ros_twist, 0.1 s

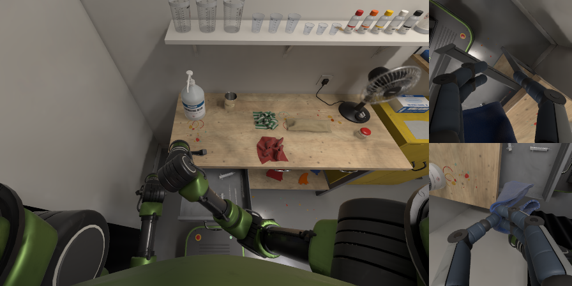R 385 118 1234, 29 5 -96, -94 -18 -30, 0, tips 0 -10 144, 12 3 147, -12 4 147. L 350 279 982, 12 7 -99, 86 50 14, 40, tips 0 29 146, 12 -28 147, -12 -29 146. Base. Head 0 58. Camera 100 2 1815, 53 0 -85, 0 -100 0

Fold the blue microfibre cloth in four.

right_twist: {linear: {x: -0.001, y: 0.042, z: -0.050}, angular: {x: 0.03, y: 0.03, z: 0.30}}
right_gripper: {position: 0.000}
right_thumb: {thumb_x: 0.000, thumb_y: 0.000, thumb_z: 0.000}
right_index: {index_x: 0.000, index_y: 0.000, index_z: 0.000}
right_middle: {middle_x: 0.000, middle_y: 0.000, middle_z: 0.000}
left_twist: {linear: {x: 0.000, y: 0.000, z: 0.000}, angular: {x: 0.00, y: 0.00, z: 0.00}}
left_gripper: {position: 0.040}
left_thumb: {thumb_x: 0.000, thumb_y: 0.000, thumb_z: 0.000}
left_index: {index_x: 0.000, index_y: 0.000, index_z: 0.000}
left_middle: {middle_x: 0.000, middle_y: 0.000, middle_z: 0.000}
cmd_vel: {linear: {x: 0.000, y: 0.000}, angular: {z: 0.00}}
head: {pan: 0.00, tilt: 0.00}
